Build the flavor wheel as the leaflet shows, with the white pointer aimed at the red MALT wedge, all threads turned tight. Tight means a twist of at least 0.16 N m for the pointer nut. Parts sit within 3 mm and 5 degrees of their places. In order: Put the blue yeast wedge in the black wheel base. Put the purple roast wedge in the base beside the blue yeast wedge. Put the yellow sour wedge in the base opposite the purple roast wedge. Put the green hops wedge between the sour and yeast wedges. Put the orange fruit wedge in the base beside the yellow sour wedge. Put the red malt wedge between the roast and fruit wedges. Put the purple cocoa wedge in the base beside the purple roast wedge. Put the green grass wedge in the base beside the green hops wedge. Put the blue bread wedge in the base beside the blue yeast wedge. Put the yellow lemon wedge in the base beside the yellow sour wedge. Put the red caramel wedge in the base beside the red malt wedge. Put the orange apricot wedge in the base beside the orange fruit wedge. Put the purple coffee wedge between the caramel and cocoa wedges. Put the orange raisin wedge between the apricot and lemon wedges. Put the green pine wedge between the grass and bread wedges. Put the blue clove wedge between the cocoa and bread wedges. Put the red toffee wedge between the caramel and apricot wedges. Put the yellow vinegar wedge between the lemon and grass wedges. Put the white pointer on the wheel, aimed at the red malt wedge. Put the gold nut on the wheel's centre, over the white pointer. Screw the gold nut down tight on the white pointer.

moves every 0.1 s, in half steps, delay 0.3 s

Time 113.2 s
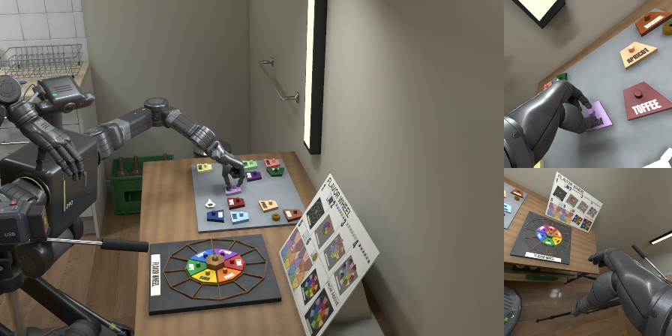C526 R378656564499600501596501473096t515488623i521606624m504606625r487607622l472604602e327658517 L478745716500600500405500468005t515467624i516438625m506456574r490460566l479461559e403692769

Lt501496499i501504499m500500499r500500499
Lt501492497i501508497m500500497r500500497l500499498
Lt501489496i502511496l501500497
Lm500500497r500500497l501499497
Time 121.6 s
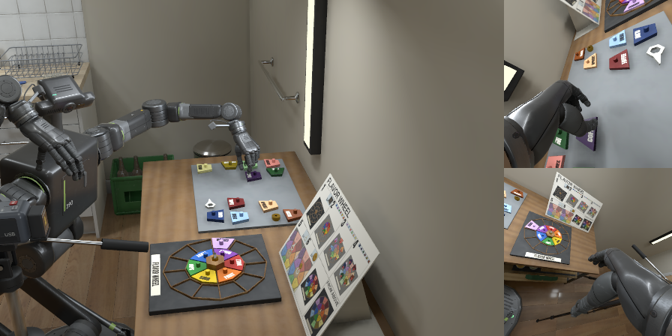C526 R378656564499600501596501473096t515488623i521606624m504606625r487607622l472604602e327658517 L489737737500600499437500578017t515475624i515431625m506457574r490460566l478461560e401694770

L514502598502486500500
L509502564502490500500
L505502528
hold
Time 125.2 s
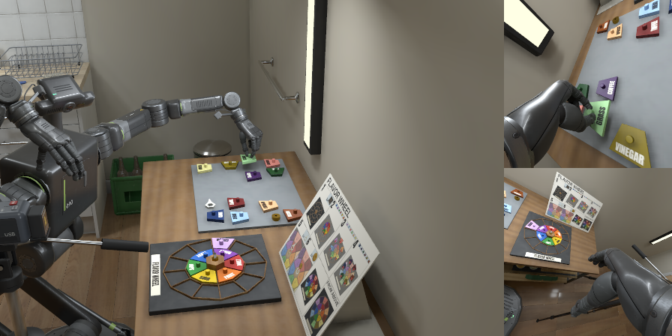C526 R378656564499600501596501473096t515488623i521606624m504606625r487607622l472604602e327658517 L491735760500600500423500564000t515464624i516441625m506456567r490460560l479461554e398693771

L463498355498494500500i501509497m500499498l500499499
L463498355498494500500m500499498r499499499l500499499
L463498355500494500500
L463496355500494500500
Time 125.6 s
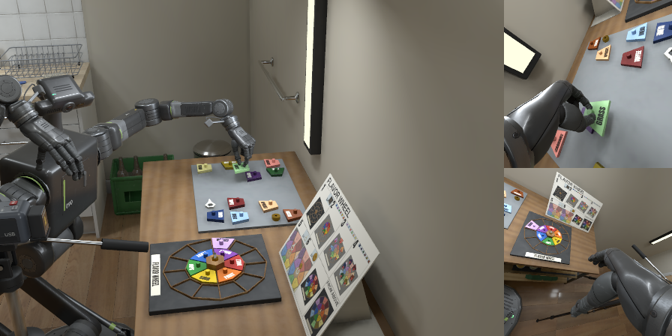C526 R378656564499600501596501473096t515488623i521606624m504606625r487607622l472604602e327658517 L484734736500600500421500562000t515464624i516441625m506456564r491459557l479460552e393694773

L463496355498494502500r500498499l500499499e550486477
L463498355498494502500
L465496357498494500500
L465498357500494500500
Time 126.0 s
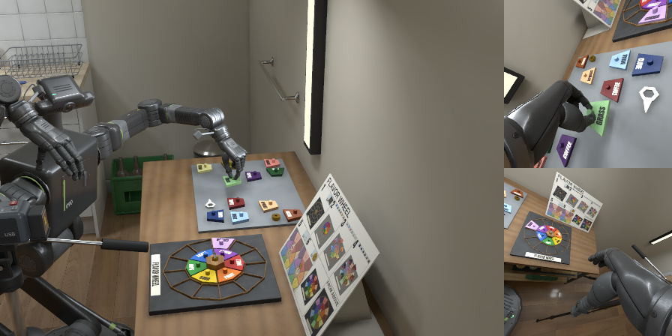C526 R378656564499600501596501473096t515488623i521606624m504606625r487607622l472604602e327658517 L477733708500600500419500559001t515464624i516441625m506455563r490458556l478459551e397694772

L465498359500494500500
L463498357498494500500e588480420
L463498355498492500500e590474406
L463496355e588474392
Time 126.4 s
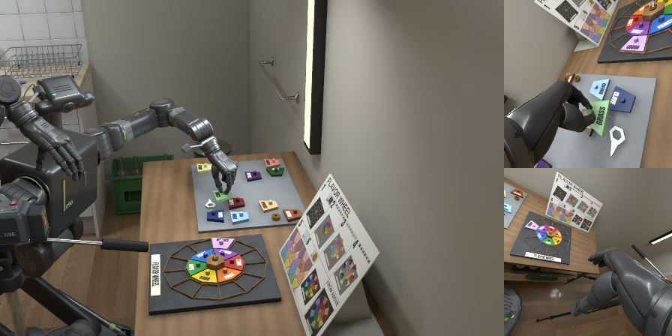C526 R378656564499600501596501473096t515488623i521606624m504606625r487607622l472604602e327658517 L470733680500600500417500555001t515464624i516441625m506455563r490457556l478458551e410691764

L463496357500494500500e583482376
L463496359500494500500e573482368
L463498359500492500500e563482359
L463498359498494498500e549484353
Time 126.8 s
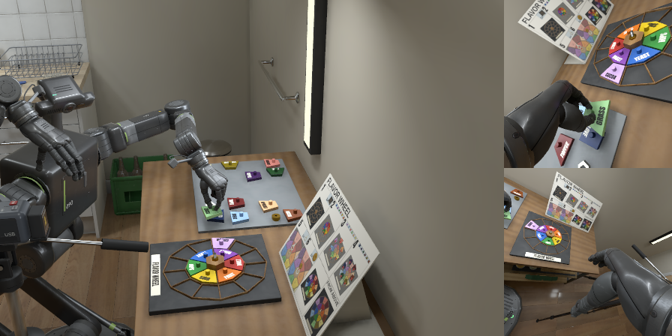C526 R378656564499600501596501473096t515488623i521606624m504606625r487607622l472604602e327658517 L463733652500600500415500552001t515464624i516441625m506455563r490457556l478458551e427687746

L463498359498494498500e535488349
L461496359498494500500e521488344
L461496357500494500500t502490497
L461500361500494500500
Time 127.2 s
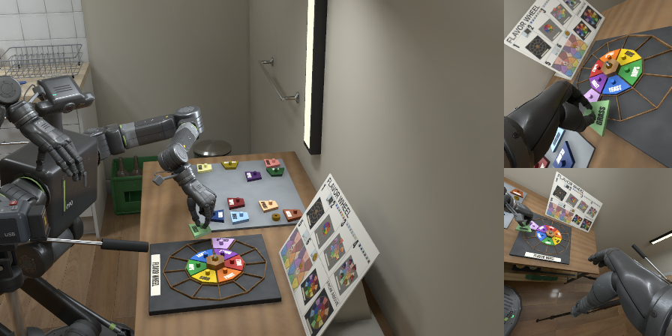C526 R378656564499600501596501473096t515488623i521606624m504606625r487607622l472604602e327658517 L455733624500600500412500548001t515464624i516441625m506455563r490457556l478458551e439683719

L463502367498494498500
L470506389e477504382
L478512420498498498500e478504414
L487510456498498500500
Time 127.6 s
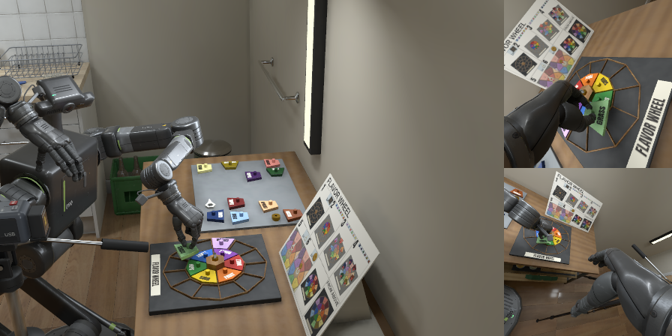C526 R378656564499600501596501473096t515488623i521606624m504606625r487607622l472604602e327658517 L448733596499600500410499544001t516464624i516441625m506455563r490457556l478458551e441682689

L494504482
L498500498
hold
hold
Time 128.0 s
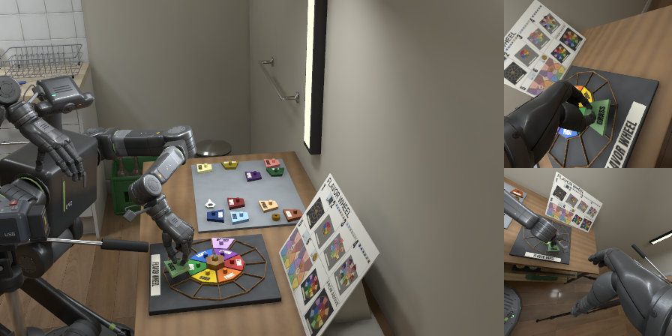C526 R378656564499600501596501473096t515488623i521606624m504606625r487607622l472604602e327658518 L444736581499600500409500542001t516464624i516441625m506455563r490457556l478458551e437683671

hold
hold
L500496504
L498496506
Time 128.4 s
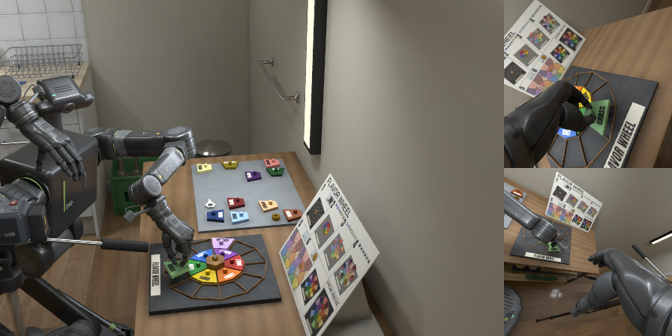C526 R378656564499600501596501473096t515488623i521606624m504606625r487607622l472604602e327658518 L444736580500600499409500542001t516464624i516441625m506455563r490457556l478458551e437683670

L498498506
hold
L500498504502500500500
hold
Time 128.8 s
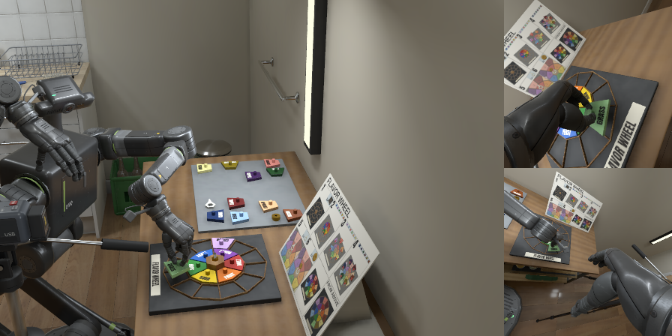C526 R378656564499600501596501473096t515488623i521606624m504606625r487607622l472604602e327658518 L444736581500600499409500542001t516464624i516441625m506455563r490457556l478458551e437683670

L498498502500500500500
L494510502498502504500
L490522504496506510500
L492528506494506514500
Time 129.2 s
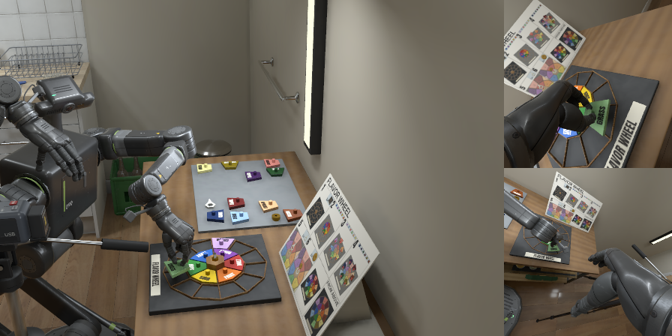C526 R378656564499600501596501473096t515488623i521606624m504606625r487607622l472604602e327658518 L444736581499600500409500542001t516464624i516441625m506455563r490457556l478458551e437683670

L498528506494502512500
L504518506496500506500
L508508506500500500500t501492497i501507498
L502504504504500490500t500497499i500503499
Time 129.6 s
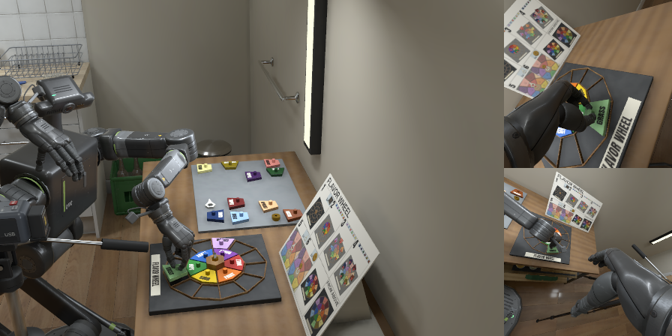C526 R378656564499600501596501473096t515488623i521606624m504606625r487607622l472604602e327658518 L443741582492600497411494545001t516464624i516441625m506455563r490457556l478458551e439688673

L494506500508500482500t500501500i500499500
L492506500t500501500
Lt500502500i500499500
L500500504500500498500i500499500
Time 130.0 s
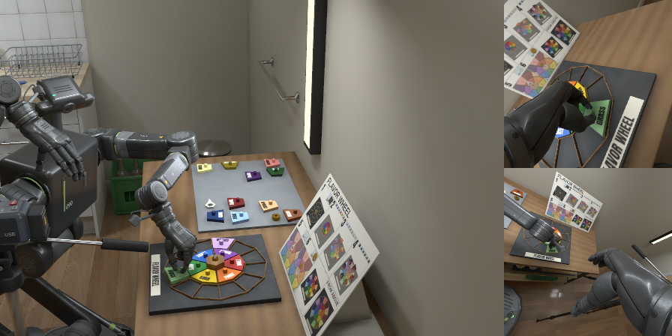C526 R378656564499600501596501473096t515488623i521606624m504606625r487607622l472604602e327658518 L444743582497600499411498545002t516465624i516440625m506455563r490457556l478458551e439688672

hold
hold
L498482500t500502500m500500502r500501502l500501501
L498464504t499505500i499498500m500501507r500502506l501502505e498476502
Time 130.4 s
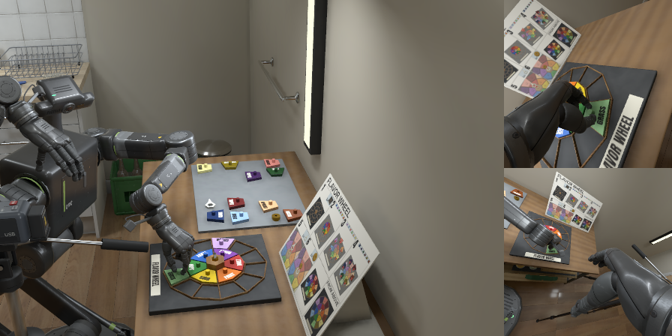C526 R378656564499600501596501473096t515488623i521606624m504606625r487607622l472604602e327658518 L444744582500600500411500545005t516466624i516439625m506455563r490457556l478458551e438688671

L506444518500502500500t499508500i499493500m500501505r500502504l500502504e500464516
L515436538500506500500m500502505r500503504l501502505
L532446569500510500500m500501504r500502504l501501504
L546466597500514500500l501500504
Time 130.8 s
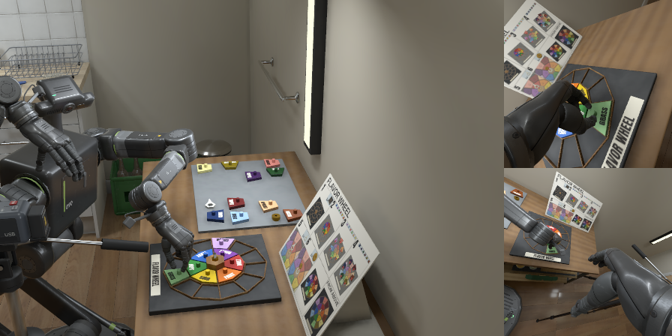C526 R378656564499600501596501473096t515488623i521606624m504606625r487607622l472604602e327658518 L444740582500600500411500545009t515470624i516437625m506456567r490459560l478460554e438686671

L559484617500516502500m500500502l500500502e517500632
L559494623500518502500m500500502r500499502l500500501e507504638
L559496627500518500500m500499502
L557498625500518500500
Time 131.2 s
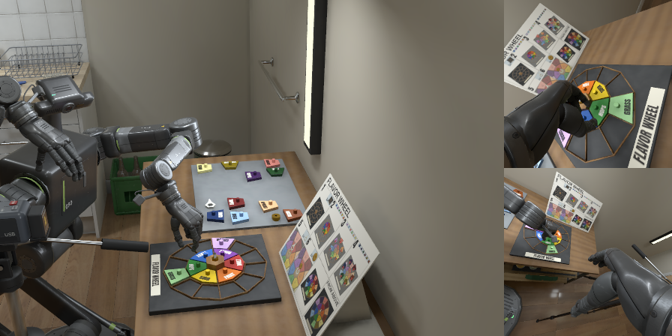C526 R378656564499600501596501473096t515488623i521606624m504606625r487607622l472604602e327658517 L452731599500600500415500553016t515475624i515431625m506458572r490461564l479461559e442682691

L559498623500518500500m500499501
L561498625500518500500e469516621
L561498625500518500500e462516611
L559498625500518500500e458516599
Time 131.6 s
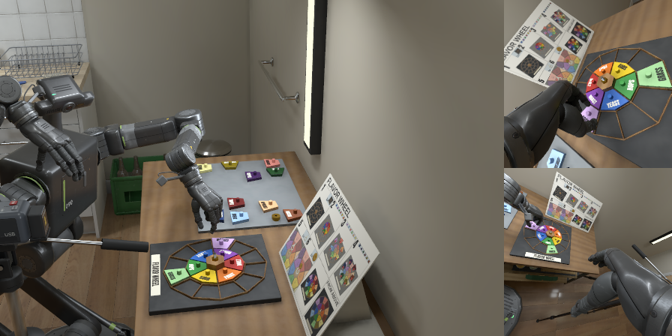C526 R378656564499600501596501473096t515488623i521606624m504606625r487607622l472604602e327658517 L463731620500600500421500561016t515475624i515431625m506457574r490460566l479461559e441683712

L561498625500518500500e454520593
L559504625500518500500e456518577
L552518611500516500500e463522559
L542528589500514500500e471520543
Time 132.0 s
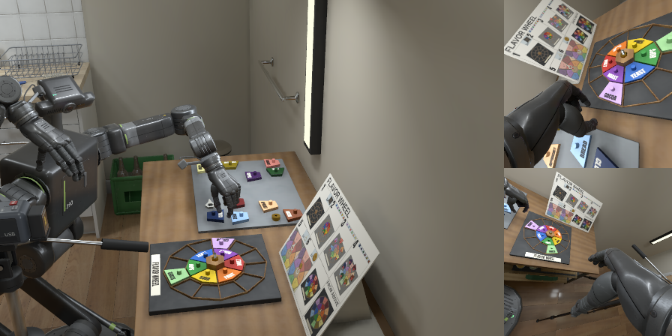C526 R378656564499600501596501473096t515488623i521606624m504606625r487607622l472604602e327658517 L476730647500600500430500572016t515475624i515431625m506457574r490460566l479461559e432688738

L525534555
L513528528500504500500
L502516508
hold
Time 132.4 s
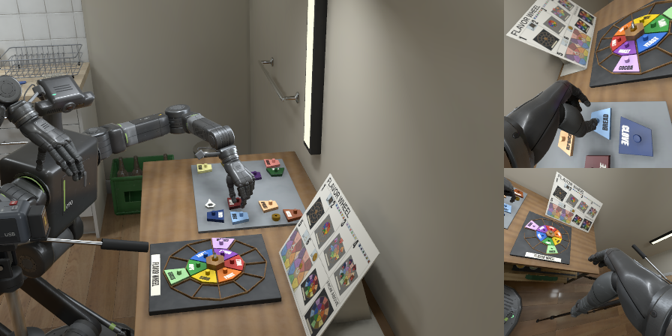C526 R378656564499600501596501473096t515488623i521606624m504606625r487607622l472604602e327658517 L485735665500600500437500578016t515475624i515431625m506457574r490460566l479461559e426692748

hold
hold
hold
hold
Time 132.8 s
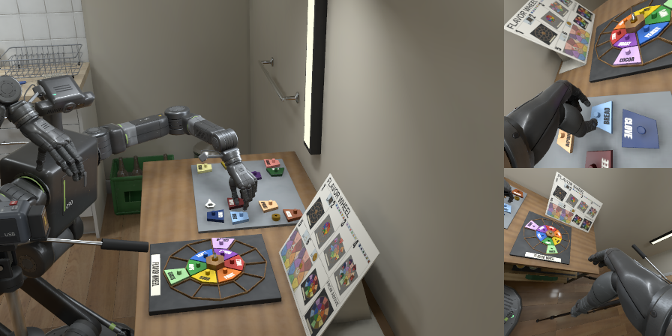C526 R378656564499600501596501473096t515488623i521606624m504606625r487607622l472604602e327658517 L486738666500600500437500578016t515475624i515431625m506457574r490460566l479461559e426693748

L498498498
hold
hold
hold
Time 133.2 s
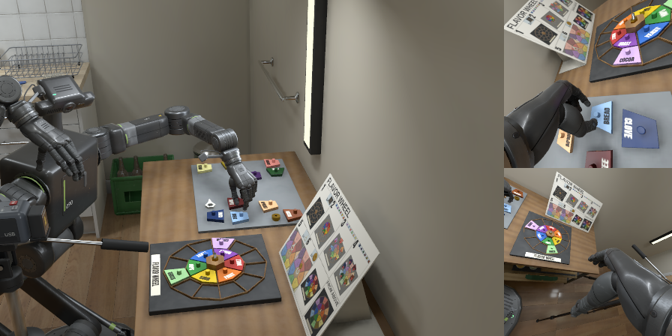C526 R378656564499600501596501473096t515488623i521606624m504606625r487607622l472604602e327658517 L486738666500600500437500578016t515475624i515431625m506457574r490460566l479461559e426693748

L500508502t500499500i500502500
L500518502t500497500i500503500
L500528502t500499500i500501500
L500528502502500500500t500497500i500504500
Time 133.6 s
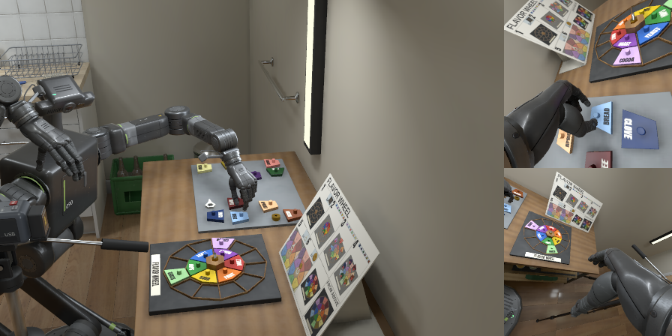C526 R378656564499600501596501473096t515488623i521606624m504606625r487607622l472604602e327658517 L486738666500600500437500578016t515475624i515431625m506457574r490460566l479461559e426693748

L500524502t500497500i500504500
L498518502i500504500
Lt500497500i500505500
L498502502t500497500i500505500
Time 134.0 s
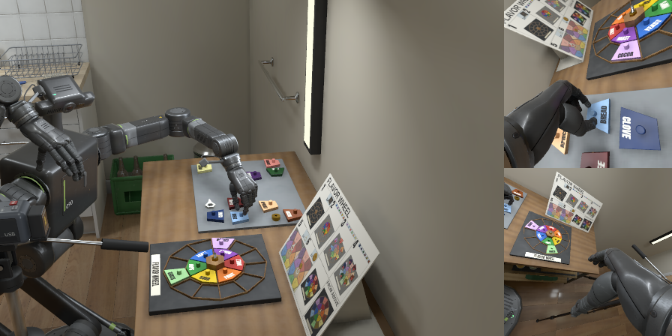C526 R378656564499600501596501473096t515488623i521606624m504606625r487607622l472604602e327658517 L486743666500600500437500578012t515472624i515434625m506457574r490460566l479461559e426695748

Lt500497500i500505500
Lt500497500i501505500
Lt500497500i501505500
Lt500501500i500502499
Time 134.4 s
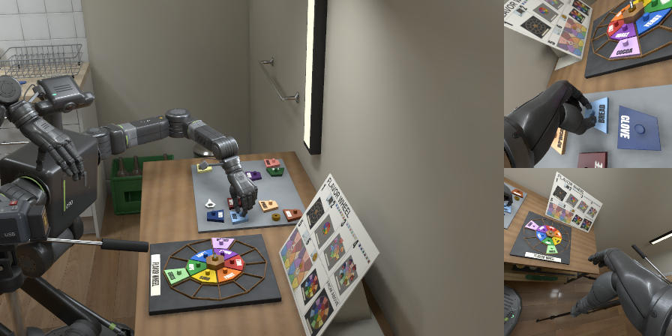C526 R378656564499600501596501473096t515488623i521606624m504606625r487607622l472604602e327658517 L486745666500600500437500578005t515468624i516440626m506457574r490460566l479461559e426696748

Lt500496499i500505498m500500499
L498492500t501491497i501509496m500500497r500500497l500500498
L498476500498500500500t501488496i502510496l501500497
L494456492498504500500t501489497m500500497r500500497
